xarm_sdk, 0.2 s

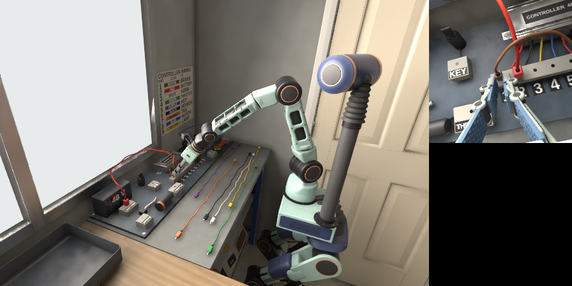R 592 144 75, 58 1 -82, 0 -100 -1, 12. Base. Camera 47 1017 678, 35 -85 -40, -92 -39 3
arm.set_servo_cartesian([591.7, 144.4, 74.8, -179.4, -35.2, -0.2])
arm.set_gripper_position(72)
base.move(0.0, 0.0, 0.0)

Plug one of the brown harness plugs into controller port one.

arm.set_servo_cartesian([591.1, 144.9, 69.6, -179.5, -35.0, -0.1])
arm.set_gripper_position(0)
base.move(-0.1, 0.1, 0.0)
